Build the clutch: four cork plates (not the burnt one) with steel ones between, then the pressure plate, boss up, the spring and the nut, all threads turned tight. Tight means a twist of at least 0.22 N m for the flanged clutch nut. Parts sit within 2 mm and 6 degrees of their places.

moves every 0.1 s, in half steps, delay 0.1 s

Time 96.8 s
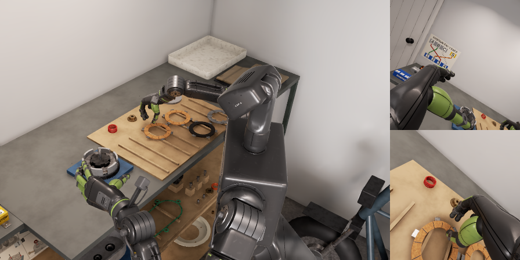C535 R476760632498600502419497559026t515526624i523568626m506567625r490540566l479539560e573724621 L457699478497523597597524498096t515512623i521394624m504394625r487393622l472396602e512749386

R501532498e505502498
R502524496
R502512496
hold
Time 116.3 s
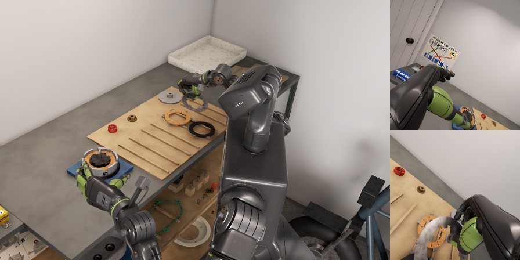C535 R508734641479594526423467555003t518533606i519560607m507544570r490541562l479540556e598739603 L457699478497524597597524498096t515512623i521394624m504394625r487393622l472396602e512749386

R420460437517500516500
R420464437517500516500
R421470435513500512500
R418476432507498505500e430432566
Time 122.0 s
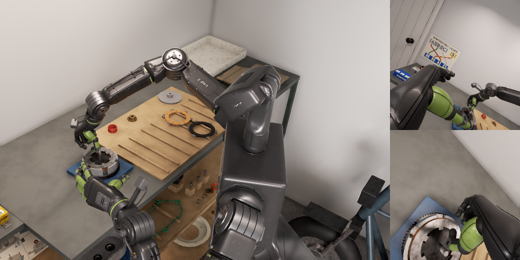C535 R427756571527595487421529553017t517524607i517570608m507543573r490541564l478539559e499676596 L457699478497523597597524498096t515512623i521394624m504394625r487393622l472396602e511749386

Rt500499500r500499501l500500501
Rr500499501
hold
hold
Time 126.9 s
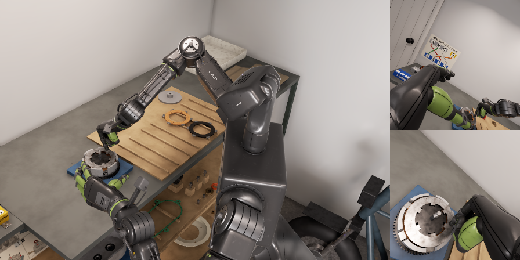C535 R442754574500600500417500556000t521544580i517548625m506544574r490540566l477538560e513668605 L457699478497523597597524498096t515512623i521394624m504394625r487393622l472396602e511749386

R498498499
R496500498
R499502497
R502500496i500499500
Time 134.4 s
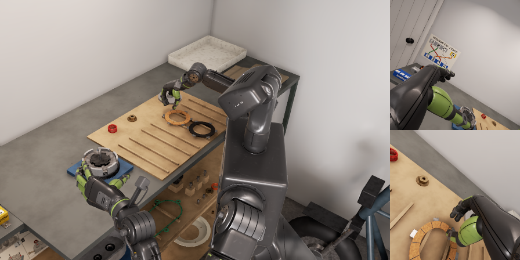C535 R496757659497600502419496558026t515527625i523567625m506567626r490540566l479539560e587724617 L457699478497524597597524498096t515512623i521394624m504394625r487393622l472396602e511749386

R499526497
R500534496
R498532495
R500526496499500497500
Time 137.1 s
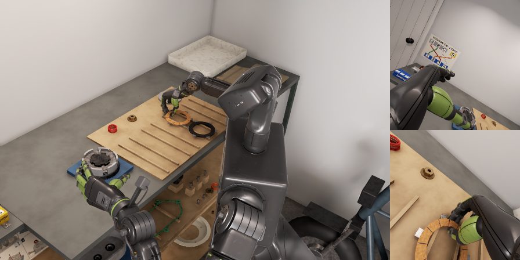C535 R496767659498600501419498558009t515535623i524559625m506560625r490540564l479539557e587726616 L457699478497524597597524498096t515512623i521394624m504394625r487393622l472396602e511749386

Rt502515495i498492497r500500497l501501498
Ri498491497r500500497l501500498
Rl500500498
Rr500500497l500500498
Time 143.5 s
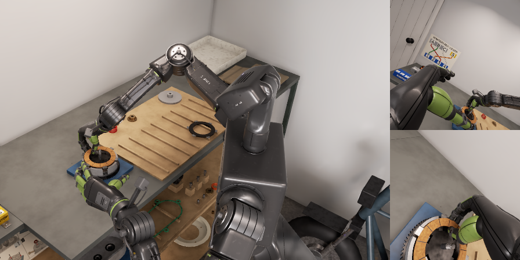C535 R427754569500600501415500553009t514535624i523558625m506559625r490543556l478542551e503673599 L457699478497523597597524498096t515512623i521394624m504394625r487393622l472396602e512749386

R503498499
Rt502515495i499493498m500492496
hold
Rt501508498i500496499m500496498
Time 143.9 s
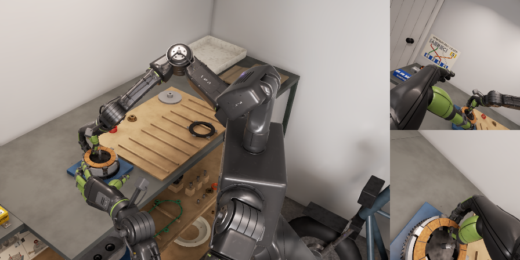C535 R427754569500600501415500553009t515534624i523558625m506559624r490543556l478542551e503673598 L457699478497523597597524498096t515512623i521394624m504394625r487393622l472396602e512749386

Rt499500500i500500499m499500500
Rt499498500i500502500m500503501
Rt499497500i500505500m500505501
R502498501t500496499i500505500m500505500
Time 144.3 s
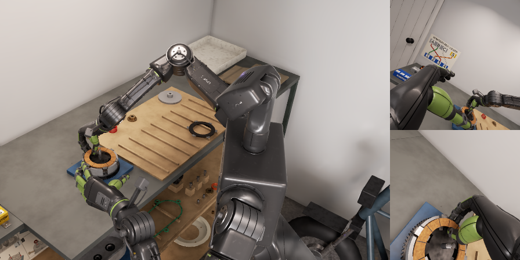C535 R427754569500600501415500553014t514532624i523560625m506561625r490543556l478542551e503673598 L457699478497523597597524498096t515512623i521394624m504394625r487393622l472396602e512749386

hold
Rt500498500
Rt500499500i500501500m500501500r500498504l500499503
R502492501t500499501i500502501r500499504
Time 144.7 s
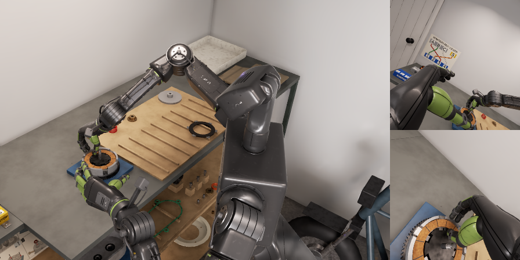C535 R427754569501600501415500553021t514529624i523564625m506565625r490543556l478541551e503673598 L457699478497523597597524498096t515512623i521394624m504394625r487393622l472396602e512749386

R502480501m500501501r500498507l501498506
R503464497t501499500l500499504
R509452495t501499500r500500504l500500503
R511452494r500500502l500500502
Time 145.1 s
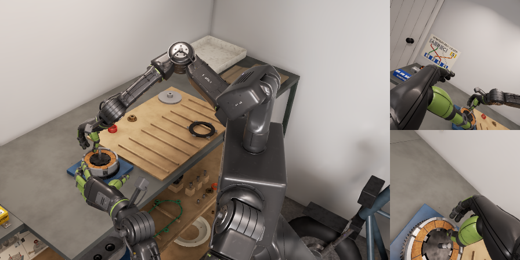C535 R428748568500600501415500553023t515528624i523566626m506566626r490541563l478540557e505670599 L457699478497523597597524498096t515512623i521394624m504394625r487393622l472396602e512749386

R511462494497500501500r500500502
R509476493
Rr500500502l501500501
R503496499r500499501
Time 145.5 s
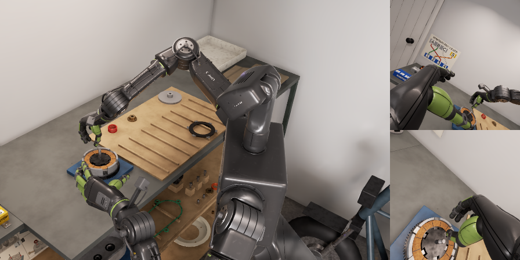C535 R430743567500600500415500553024t515527624i523566626m506566626r490541565l478540558e507667599 L457699478497523597597524498096t515512623i521394624m504394625r487393622l472396602e512749386

R502498501
hold
R505496509503500503500t500489500i500512500m501512500
R512492522506502507500l500499501
R524486542510502513500e533504531
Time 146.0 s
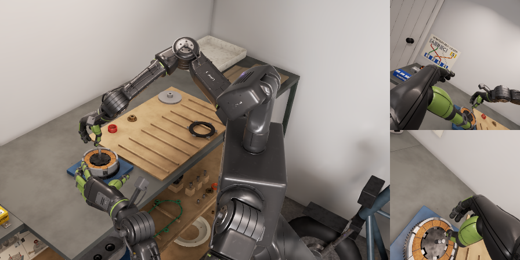C535 R430742568499600502415498553034t515522624i524572626m506571626r490540566l479540559e509667601 L457699478497523597597524498096t515512623i521394624m504394625r487393622l472396602e512749386

R534482564516500519500t500496500
R542480582521500524500
R544476589522502526500
R545476590524502527500
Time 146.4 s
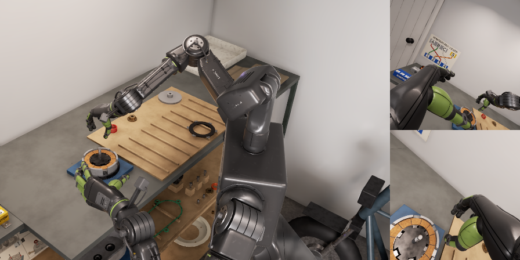C535 R437738584483598514418479552047t515516624i524578626m507578626r490540566l478539560e523669612 L457699478497523597597524498096t515512623i521394624m504394625r487393622l472396602e512749386

R545476590524502527500
R545476592524502527500
R545478592524502527500
R545480590524502527500
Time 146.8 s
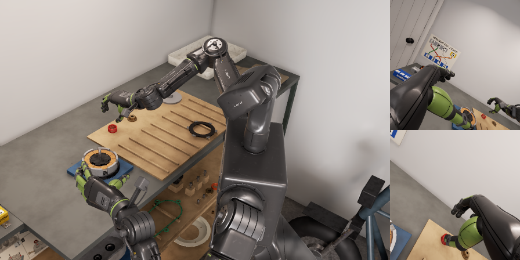C535 R445733605464588530425454548047t515516624i524578626m507578626r490540566l478539560e543679623 L457699478497523597597524498096t515512623i521394624m504394625r487393622l472396602e512749386

R545480590524502525500
R545482590520502521500
R545488590513502516500e610648495
R547496591507502509500e596636477
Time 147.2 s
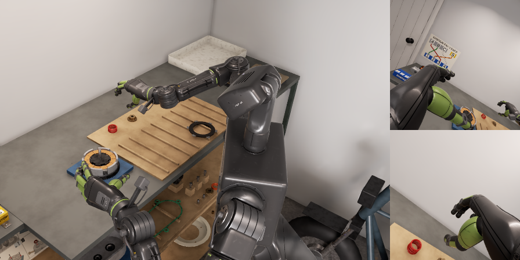C535 R454729625451576543436435541047t515516624i524578626m507578626r490540566l478539560e566706626 L457699478497523597597524498096t515512623i521394624m504394625r487393622l472396602e512749386

R552504595502502501500e580600468
R553508593494502493500e561560471
R554516591486502486500e547526480
R551520588482502482500e532500489
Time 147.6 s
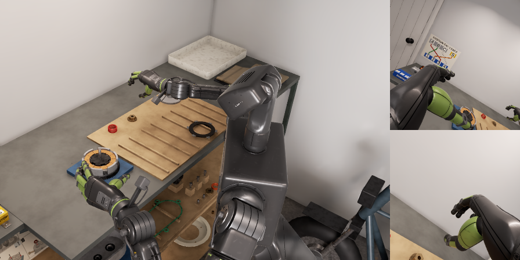C535 R465731646452577542435437543047t515516624i524578626m507578626r490540566l478539560e581721621 L457699478497523597597524498096t515512623i521394624m504394625r487393622l472396602e511749386

R550524583479502476500e519488497
R549526581476502473500e504490502
R547528580475502472500e491488507
R545526579475502472500e482476512
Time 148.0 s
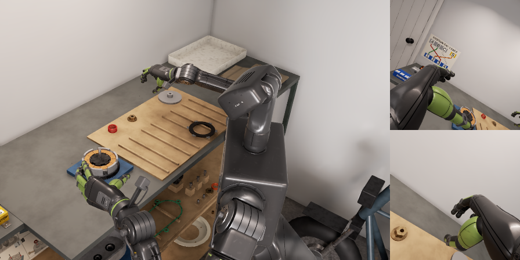C535 R476737664468590529426457553047t515516624i524578626m507578626r490540566l478539560e582719621 L457699478497524597597524498096t515512623i521394624m504394625r487393622l472396602e512749386

R546526577475502472500
R546526577476502473500
R548528578476502473500
R545534575478500476500
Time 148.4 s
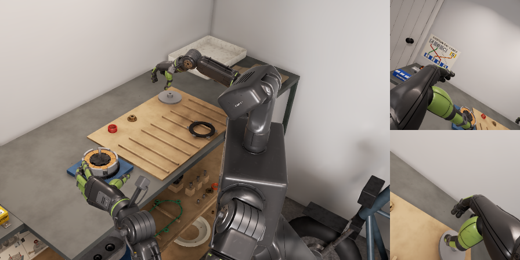C535 R487744682488599511421484559047t515516624i524578626m507578626r490540566l478539560e575711624 L457699478497524597597524498096t515512623i521394624m504394625r487393622l472396602e512749386

R538542565483500482500
R529540551492502488500
R521534532
R513522516
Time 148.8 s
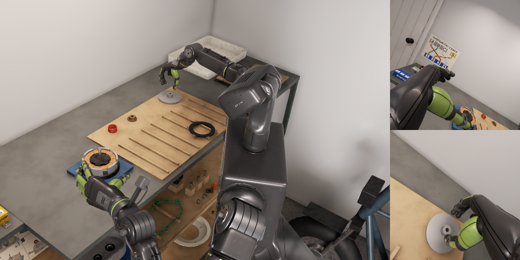C535 R495753694500600500420500560047t515516624i524578626m507578626r490540566l478539560e567704626 L457699478497524597597524498096t515512623i521394624m504394625r487393622l472396602e512749386

R507510505
hold
hold
hold
hold
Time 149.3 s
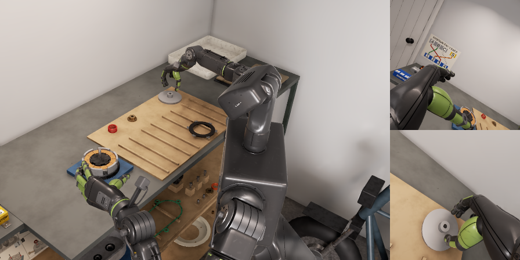C535 R496756696500600500420500560047t515516624i524578626m507578626r490540566l478539560e566704626 L457699478497524597597524498096t515512623i521394624m504394625r487393622l472396602e512749386

hold
R500496496
hold
R500496496
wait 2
R501508498
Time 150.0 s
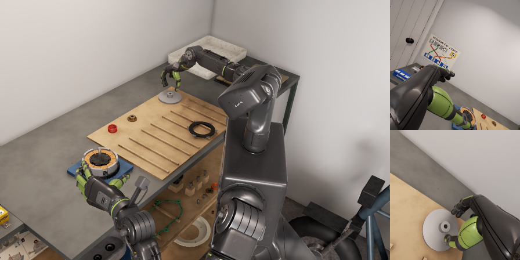C535 R496755695500600500420500561047t515516624i524578626m507578626r490540566l478539560e567704626 L457699478497524597597524498096t515512623i521394624m504394625r487393622l472396602e512749386

R501518498
R499528497498500499500
R499532497
R499528497
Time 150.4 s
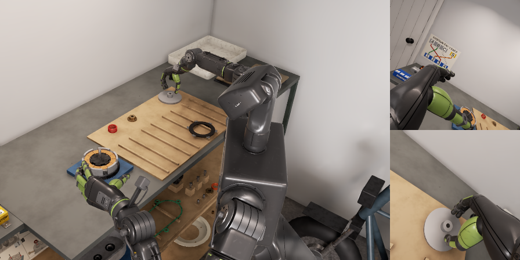C535 R495761695500600499420501560047t515516624i524578626m507578626r490540566l478539560e565703627 L457699478497524597597524498096t515512623i521394624m504394625r487393622l472396602e512749386

R500522496
hold
R501502498
hold
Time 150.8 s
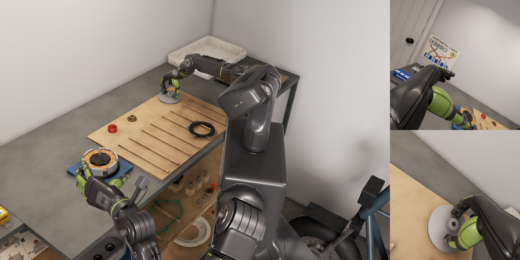C535 R495765695500600499420501560047t515516624i524578626m507578626r490540566l478539560e564702627 L457699478497524597597524498096t515512623i521394624m504394625r487393622l472396602e512749386

hold
Rt500506500i500494500m500494500
hold
Rt500506500m500494500
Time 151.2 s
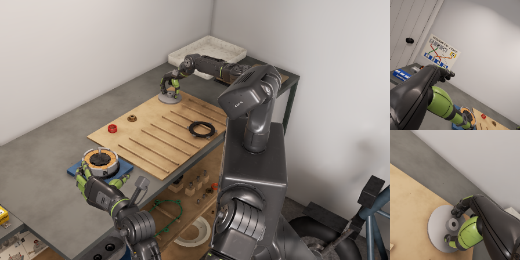C535 R495765695500600499420500560042t515518624i524575626m507575626r490540566l478539560e564702627 L457699478497524597597524498096t515512623i521394624m504394625r487393622l472396602e512749386

Rt500504500i500494500m500494500
Rt500504500i500494500m500494500
Rt500504500i500494500m500494500
Rt500504500i500494500m500494500
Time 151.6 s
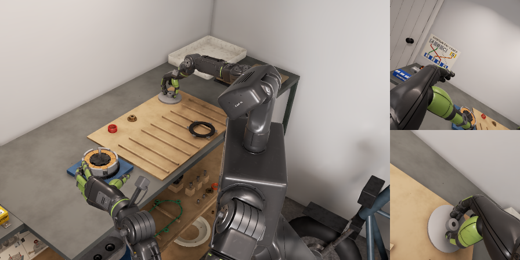C535 R495765695500600499420500560029t515524624i524568626m507567626r490540566l478539560e564702627 L457699478497524597597524498096t515512623i521394624m504394625r487393622l472396602e512749386

Rt500504500i500494500m500494500
Rt500504500i500494500m500494500
Rt500500499m500499499
Rt501513497i499494498m499493497r500501499l501501499
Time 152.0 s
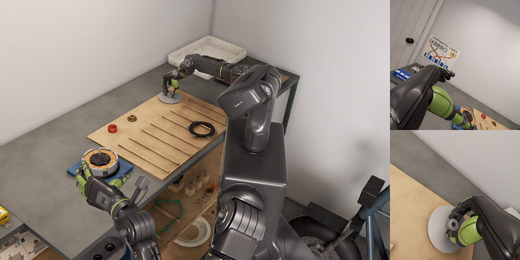C535 R495765695500600499420500560022t515526625i524562626m507563627r490540566l478539560e564702627 L457699478497524597597524498096t515512623i521394624m504394625r487393622l472396602e512749386

Rt502526491i498489495m499488494r500500497l501500497
R502494496t504536486i497485493m499484492
R501480498t502527490i498488495m499488494r500500497l501500497
R499466497t502523493i499490497m499488495r500500497l501501497
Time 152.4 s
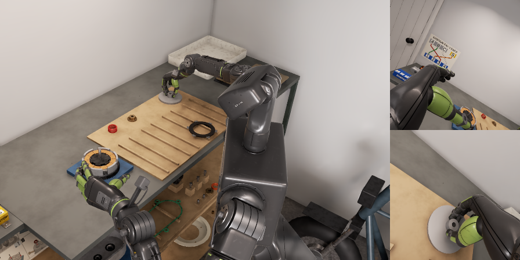C535 R495765695500600499420501560018t515528624i523561625m507562625r490540563l479539557e565703627 L457699478497524597597524498096t515512623i521394624m504394625r487393622l472396602e512749386

R499460497
R502462496t502525491i498489496r500500497l500500498
R502474496t503528489i498487495m499486493r500501497l500500498
Rt503531488i497485494m499484492l500500498
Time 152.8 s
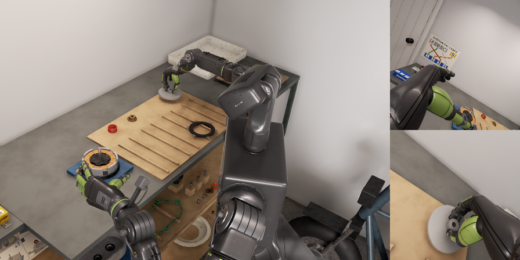C535 R495758695500600499420500560018t515528624i524561625m506562626r490540560l479540554e566704626 L457699478497523597597524498096t515512623i521394624m504394625r487393622l472396602e512749386

Rt503532487m499483492r500501498l500501498
Ri497485494r500501498
R499492497l500501499
R497478492
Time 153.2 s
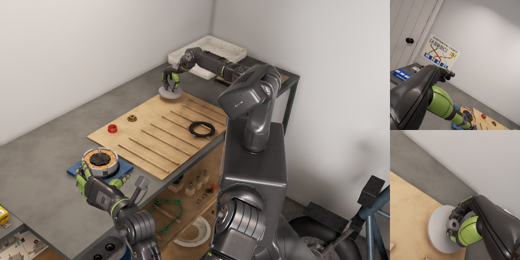C535 R495758695500600499420501560018t515529624i523561625m505562625r490541557l479540552e566703626 L457699478497524597597524498096t515512623i521394624m504394625r487393622l472396602e512749386

R493460484502498501500r499501499l500501499
R486440466505498504500
R476424447509496510500
R469430429517496518500
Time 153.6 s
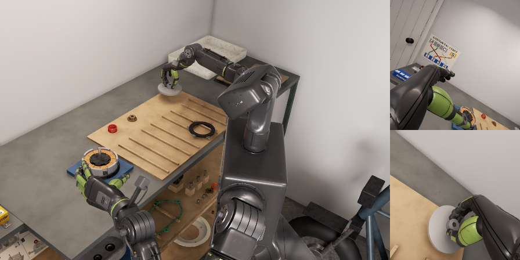C535 R493748690498600502420497560018t515529624i523561625m505562625r490542556l478542551e571708625 L457699478497524597597524498096t515512623i521394624m504394625r487393622l472396602e512749386

R461444417523496522500
R456452411526496526500
R454456408528494527500
R452460405528494527500
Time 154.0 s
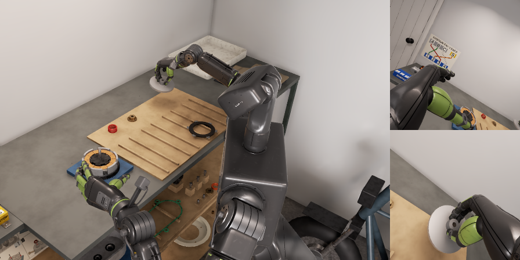C535 R484736674480596519421473555018t515529624i523561625m505562625r490542556l478542551e580720621 L457699478497524597597524498096t515512623i521394624m504394625r487393622l472396602e512749386

R452460405527494528500
R454460408527494528500e509524489
R454462408526494526500
R453464403523494522500
